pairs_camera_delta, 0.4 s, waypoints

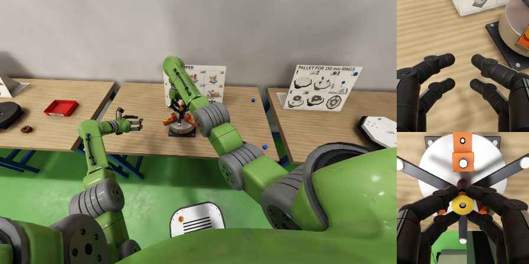R -104 -139 775, 0 56 83, 100 3 -2, 8, tips 18 -12 147, 18 12 146, -18 12 147, -18 -12 146. L -349 -60 764, 33 -22 92, 90 35 -24, 19, tips 18 18 147, 18 -18 147, -18 -18 147, -18 18 146. Base. Camera 743, 0 -56 -83

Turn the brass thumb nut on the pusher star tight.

R: position x=+0 y=-1 z=+0 rotation rx=+0.0 ry=-0.1 rz=-0.2 grip=+8 thumb thumb_x=+0 thumb_y=-4 thumb_z=+0 index index_x=+0 index_y=+5 index_z=+0 middle middle_x=+0 middle_y=+4 middle_z=+0 ring ring_x=+0 ring_y=-4 ring_z=+0 | L: position x=+0 y=+0 z=+0 rotation rx=+0.0 ry=-0.1 rz=+0.0 grip=+1 index index_x=+0 index_y=+0 index_z=+0 middle middle_x=+0 middle_y=+0 middle_z=+0 ring ring_x=+0 ring_y=+0 ring_z=+0 | base forward=+0 left=+0 turn_left=+0.0
